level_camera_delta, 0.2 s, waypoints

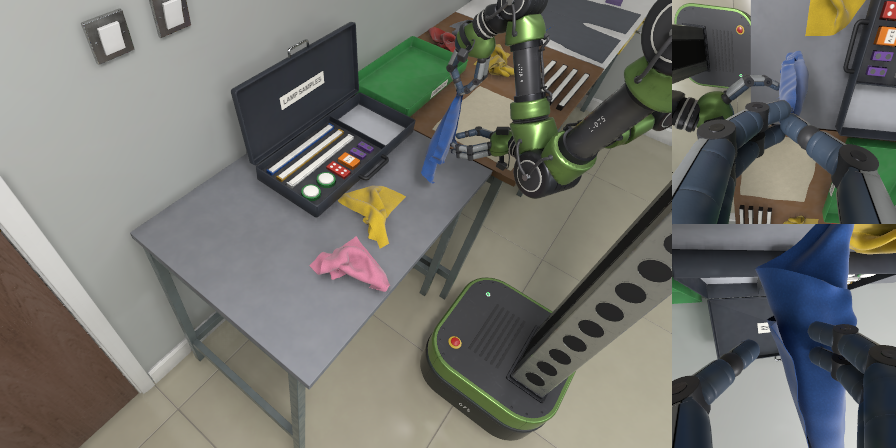R 390 791 965, -86 35 37, -40 0 -92, 40, tips 0 -29 146, 12 28 147, -12 28 147. L 340 598 935, 2 100 -2, -78 3 62, 0, tips 0 6 145, 12 -3 147, -12 -5 147. Base. Camera 1761, 4 77 63, 100 -5 0

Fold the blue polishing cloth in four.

R500500500500500500499t500500499i500500500m500500500 L500500500500500500501t500490495i500509496m500510496 B500500500
